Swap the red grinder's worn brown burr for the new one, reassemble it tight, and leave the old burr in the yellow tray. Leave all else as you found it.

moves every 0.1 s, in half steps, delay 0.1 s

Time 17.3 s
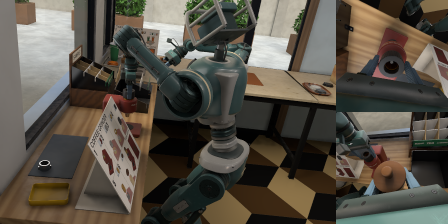C524 R498623666426564480473500596057e613592688 L468649625500600500504500400069e467564555

L500500500502606501500e485518493
L500502500500606500500
L500500500500606500500
L501500498500606500500
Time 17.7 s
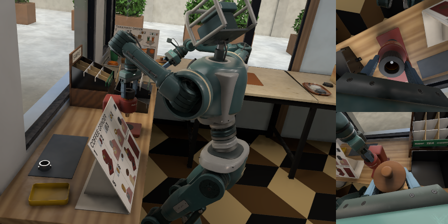C524 R498623666426564480473500596057e613592688 L468649625500600501431500427069e463569553

L500500500500608500500
L500502500499608502500
L500500500500606503500e492514497
L500500500502606501500
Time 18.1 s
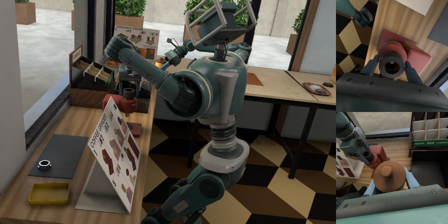C524 R498623666426564480473500596057e613592688 L468649625500600500400500498069e460574552

L500500500500606500500
L500500500500608500500
L500500500500608500500
L500500500500606500500e496512499
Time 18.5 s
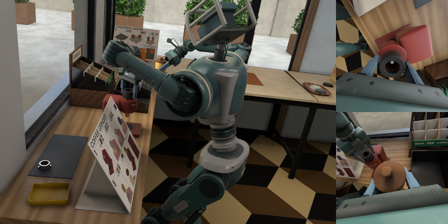C524 R498623667426564480473500596057e613592688 L468649625500600501428500570069e458578551

L500500500499606502500
L500500500500608503500
L500502500500608500500
L501502498500606500500
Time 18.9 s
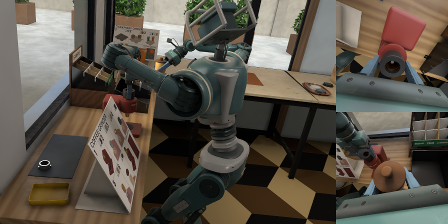C524 R498623667426564480473500596057e613592688 L468649625500600501500499600069e457581551

L500500500500606500500
L500500500499606502500e500504500
L500500500500606503500
L500500500502608501500
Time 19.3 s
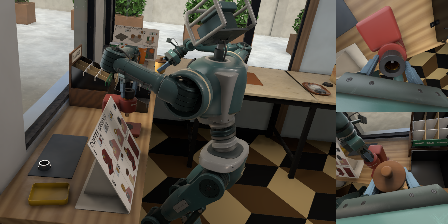C524 R498623666426564480473500596057e613592688 L468649625500600500571500571069e456584551

L500500500500606500500
L500500500500576500500
L500500500500534500500
hold
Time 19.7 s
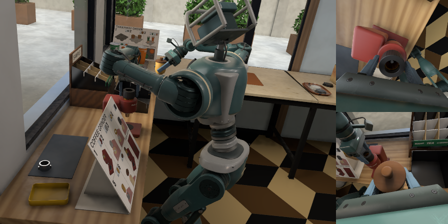C524 R498623666426564480473500596057e613592688 L468649625500600501600500507069e456586550

L500500500500498500476
hold
hold
hold
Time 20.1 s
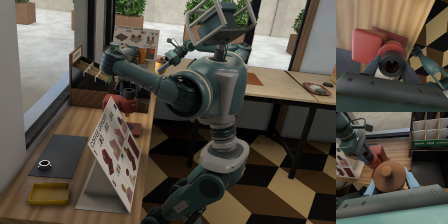C524 R498623666426564480473500596057e613592688 L468649625500600500600500505059e456587550

hold
L500500500500470500500
L500500500500426500500
L500500500500400500500e504482501
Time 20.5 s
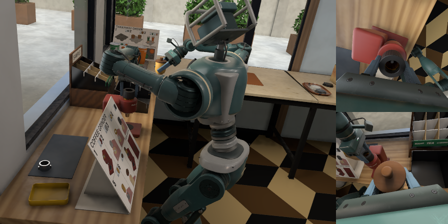C524 R498623666426564480473500596057e613592688 L468649625500600500599500513059e456586550

L500500500498394499500
L500500500498392499500
L500500500500392497500
L498500499501392498500
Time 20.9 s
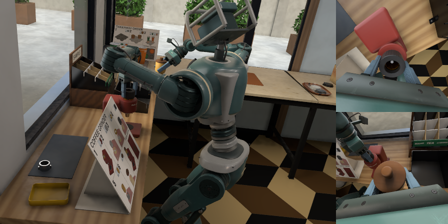C524 R498623666426564480473500596057e613592688 L468649625500600500563500578059e457583551

L498500499501394498500
L498500499501394498500
L498500499501392498500e506480499
L498498499501392498500
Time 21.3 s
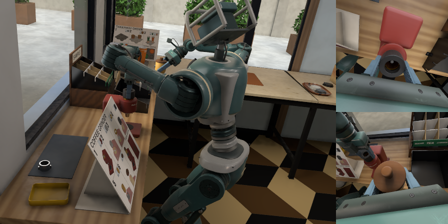C524 R498623667426564480473500596057e613592688 L468649625500600500489500599059e457581551

L498498499501392498500
L498498496501392498500
L498498496501392498500
L500498497501394498500
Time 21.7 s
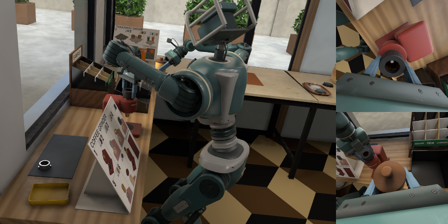C524 R498623667426564480473500596057e613592688 L468649625500600500421500561059e459577552

L501498496501394498500e510474500
L501498496501392498500
L501498496500392497500
R501498498 L501498496500392497500
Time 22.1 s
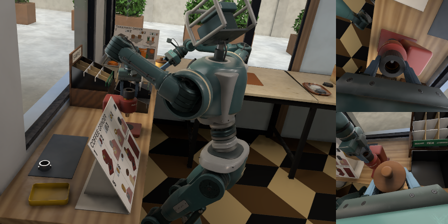C524 R498623667426564480473500596057e613592688 L467649625500600501401500487059e461573552

L502498497500394497500
L504498495500394497500
L504498495501392498500
L504498498502392497500e516474505
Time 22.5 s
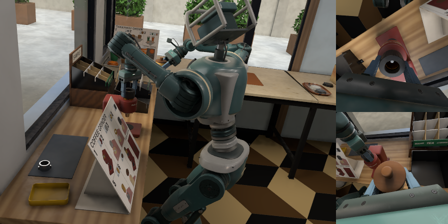C524 R498623667426564480473500596057e613592688 L467649625499600500440499420059e464569554

L504498498502394497500
L504498498502394497500
L506498499502394497500
L506498499504392498500
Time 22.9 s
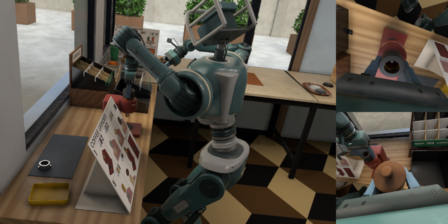C524 R498623667426564480473500596057e613592688 L467649625499600499515499401059e468564556

L504498501503392500500
L504498501503394500500
L504498501503394500500e533472513
L503498502503402500500
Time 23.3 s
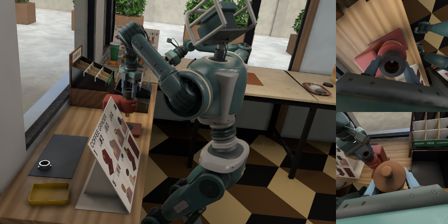C524 R498623666426564480473500596057e613592688 L467649625500600499581500442059e472559558

L503498502501414498500
L503500502501426498500e558468529
L503498502502452501500
Le528488513
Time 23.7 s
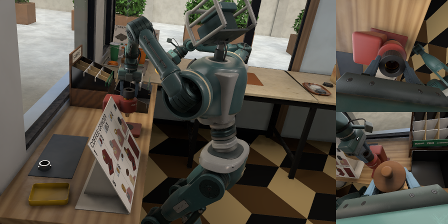C524 R498623666426564480473500596057e613592688 L467648624500600500600500503059e481554562

hold
hold
L502498501500502500510
hold
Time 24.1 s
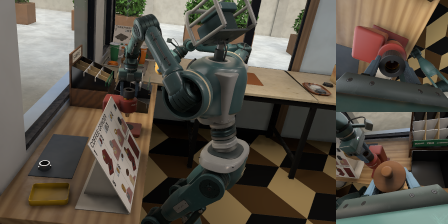C524 R498623666426564480473500596057e613592688 L467648624500600500599500512059e484552564

hold
L500500500
L500500500500504500500
L500500500500540500500
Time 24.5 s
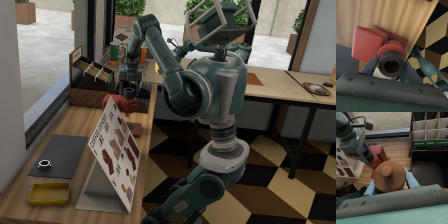C524 R499623666426564480473500596057e613592688 L468648625500600500599500511069e484552564

L500500500500582500500e462516481
L500502500502602501500
L498502499502606501500e446532472
L500500500499606502500
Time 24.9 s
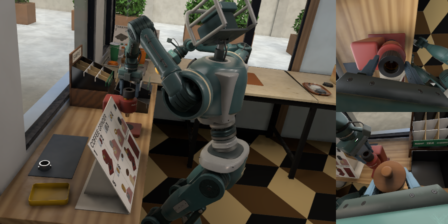C524 R498623666426564480473500596057e613592688 L468648625500600500593500463069e478555561

L497500500499606502500
L500500500500606500500
L500500500500606500500
L500500500502606501500
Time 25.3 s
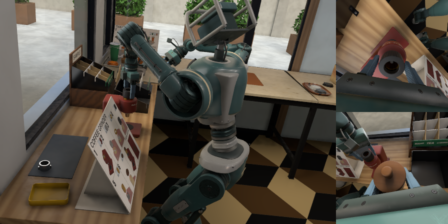C524 R499623666426564480473500596057e613592688 L468648625500600500538500408069e470561556

L500500500502606501500
L501500498499608502500
L500500500499608502500
L500500500500606500500
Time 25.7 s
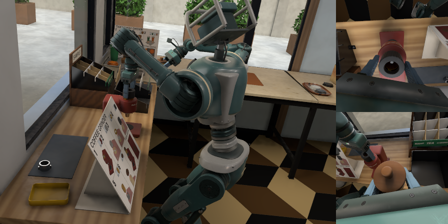C524 R499623666426564480473500596057e613592688 L468648625500600500461500408069e465566554

L500500500500606500500
L500500500502606501500
L500500500502606501500
L500502500500606500500e491516496
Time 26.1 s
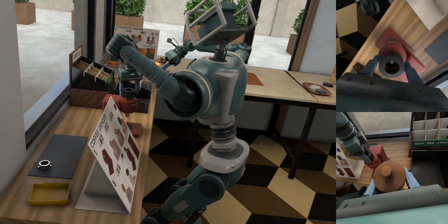C524 R498623666426564480473500596057e613592688 L468648625500600501407500463069e461572552

L500502500499608502500
L500500500499608502500
L501500498500606500500
L500500500500606500500
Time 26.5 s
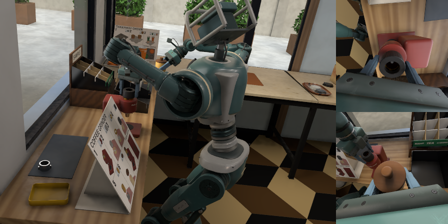C524 R499623666426564480473500596057e613592688 L468648625500600500409500541069e459576552

L500500500500608500500
L500500500500608500500e496512499
L500500500502606501500
L500500500502606501500
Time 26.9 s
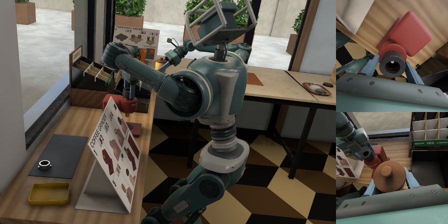C524 R498623666426564480473500596057e613592688 L468648625501600500465500594069e458580551

L500500500499606502500
L500500500499608502500
L502500501500608500500
L500500500500606500500e498508499
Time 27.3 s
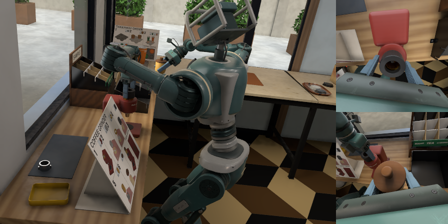C524 R498623666426564480473500596057e613592688 L468648625500600500542500591069e457583551

L498502499499606502500
L500500500500608503500
L500500500500602500500
L500500500500566500500
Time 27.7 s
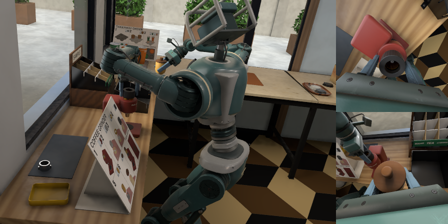C524 R499623666426564480473500596057e613592688 L468648625500600500594500534069e456585551

L500502500500526500500
L500500500
L500500500500500500476
hold
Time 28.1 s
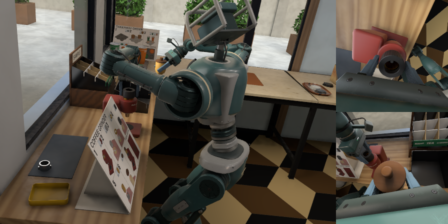C524 R499623666426564480473500596057e613592688 L468648625500600500600500504069e456587551

hold
hold
L500498500500494500500
L500498500500460500500
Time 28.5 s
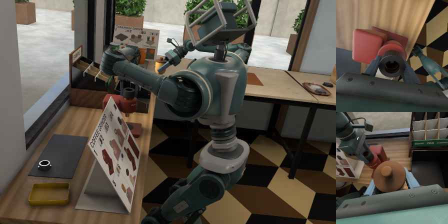C524 R498623666426564480473500596057e613592688 L468648625500600500600500504059e456587550

L500498500500420500500e503486500
L500498500500398500500
L500498500500392500500
L500498500501392498500
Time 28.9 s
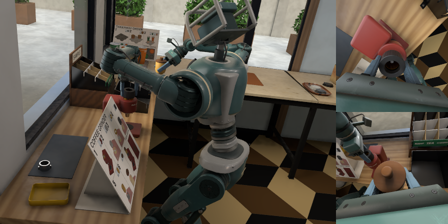C524 R499623666426564480473500596057e613592688 L468648625500600500586500551059e456585551

L500498500501394498500
L498496499501394498500e504482501
L498496499501392498500
L498496499501392498500
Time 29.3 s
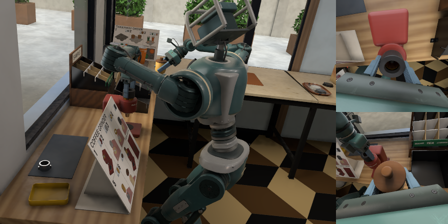C524 R499623667426564480473500596057e613592688 L468648625500600500524500597059e457582551

L498496499501392498500
L500496497501392498500
L500496497501392498500e505478496
L500496497501394498500
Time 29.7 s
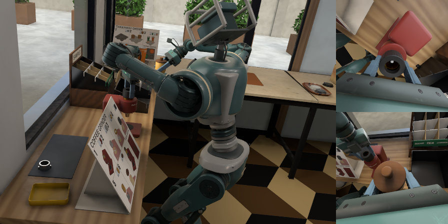C524 R498623667426564480473500596057e613592688 L468648625500600500447500585059e458579552

L500496497501394498500
L500496497501392498500
L500494497501392498500e510474500
L501494496501392498500
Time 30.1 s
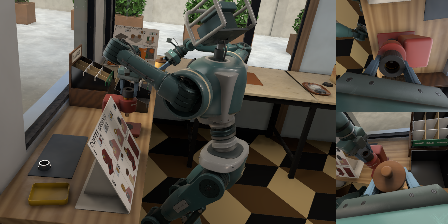C524 R498623667426564480473500596057e613592688 L468648625500600500403500522059e460575552

L501494496501392498500
L502494497501394498500
L502494497501394498500
L502494497501392498500
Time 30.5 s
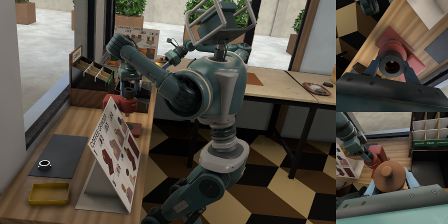C524 R498623667426564480473500596057e613592688 L467648625499600500416500446059e462570553

L502494497501392498500e518472503
L504494498502394497500
L504492498502394497500
L504492498502392497500
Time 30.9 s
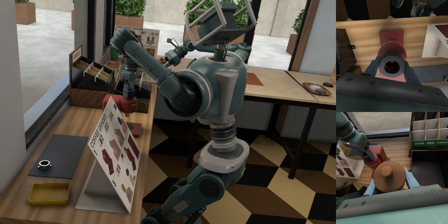C524 R498623667426564479473500596057e613592688 L467648625499600500479499402059e466566555

L504492498503392500500
L503492500503394500500
L503492500503394500500e530470510
L504492501503392500500
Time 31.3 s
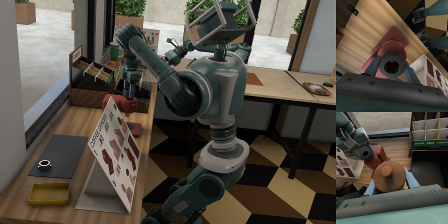C524 R498623667426564480473500596057e613592688 L467648625500600499555500417059e470561556

L504492501503394500500
L503492500503404500500
L504492501501416498500e535474514
L504492501500430500500e559466528
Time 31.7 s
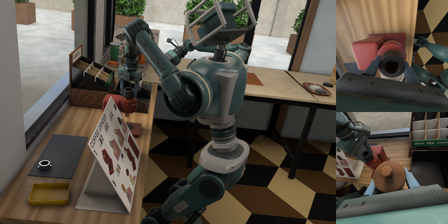C524 R498623667426564480473500596057e613592688 L467648625500600500598500478059e476556559

L502492501500458500500e550474523
Le523490510
hold
hold
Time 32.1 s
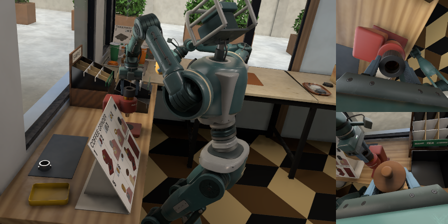C524 R499623667426564480473500596057e614592688 L468647625500600500599500512059e485551563

L503482500
L500464500
L492442497500504500500
L483434489500510500500
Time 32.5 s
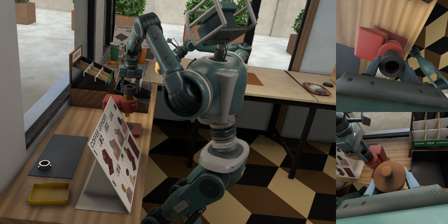C524 R499623666426564480473500596057e613592688 L468643625500600500599500511059e486550562

L453454472500514500500
L424482457500516500500
L408502450500516500500e442518454
L406510449500516500500e428534446
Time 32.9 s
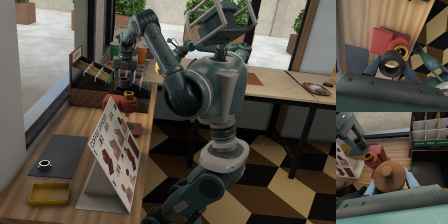C524 R499623666426564480473500596057e614592688 L458634619500600500600500502059e481547555

L409522448500514500500e421548442
L413532449500514500500e425558443
L419548451499514502500e433566446
L428562453499516502500e439574451
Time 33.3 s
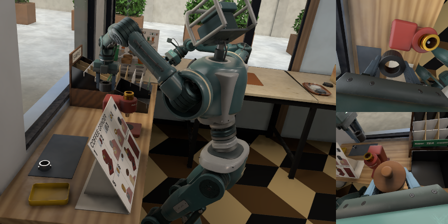C524 R498623666426564480473500596057e614592688 L439638608501600500600499491059e465557543

L438572456502516501500e444580455
L446580456502514501500e456576462
L449584458500514500500e467574470
L452586461499514502500e474570478
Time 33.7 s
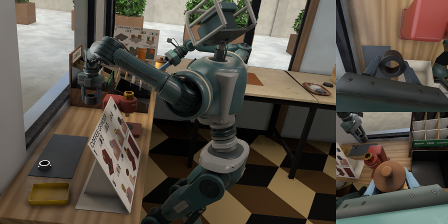C524 R498623666426564480473500596057e613592688 L425653599500600500598500480059e454573533

L457590465499514502500
L461592468502514501500e484566491
L471592478502510501500e488572496
L481586485e493566502
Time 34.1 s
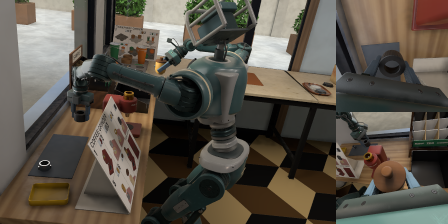C524 R499623666426564480473500596057e613592688 L415673591500600500595500469059e449588530

L492568494e497548510
L497546498e499530512
L500522500
L500506500
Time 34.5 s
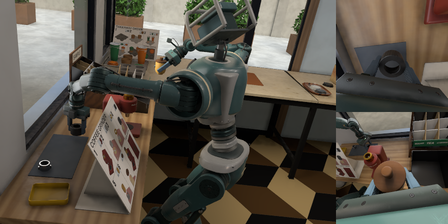C524 R498623666426564480473500596057e613592688 L413688589500600500594500467059e449599531

hold
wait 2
L501512498
L501526498
L501530498
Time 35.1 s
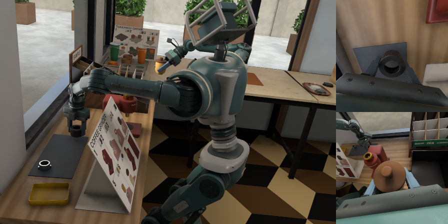C524 R499623666426564480473500596057e613592688 L413689589500600500595500467059e449600531

L501526498
L503522500
L502516501
L499508502
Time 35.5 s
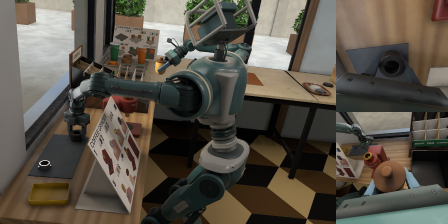C524 R499623666426564480473500596057e613592688 L413696588500600500595500467059e449604532

hold
L500502500500500500500
hold
L500502500500500500519
hold
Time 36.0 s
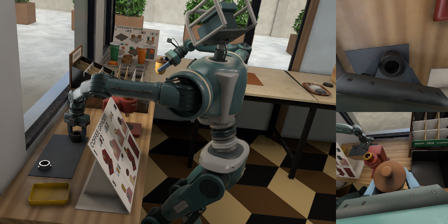C524 R499623666426564480473500596057e613592688 L413696589500600500595500467059e449605533

hold
hold
hold
hold
L500478500
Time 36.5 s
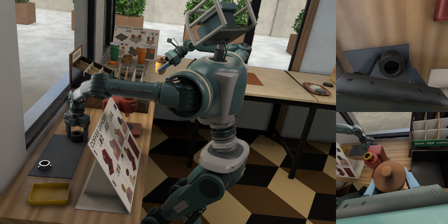C524 R499623666426564480473500596057e613592688 L413697589500600500595500467078e449605533

L500452500
L505424504
L511406508500500500490
L518398516
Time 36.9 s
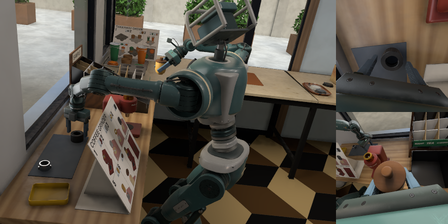C524 R498623666426564480473500596057e613592688 L414687589500600500595500467078e448599531

L526400522
L534404528
L539408535
L542410537
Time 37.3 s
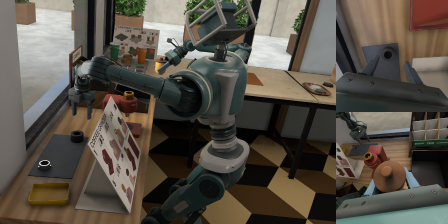C524 R498623666426564480473500596057e613592688 L419666593499600500595501468068e449586529

L544410538500500497500
L547414538e519450522
L554420541
L564430544
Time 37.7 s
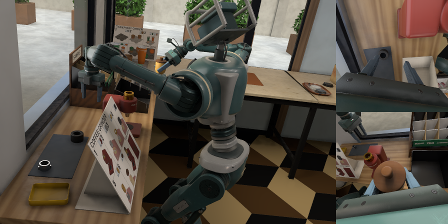C524 R498623666426564480473500596057e613592688 L428647601500600500595500468068e453576532

L572442547
L580460551
L587474551500498500500
L591484552
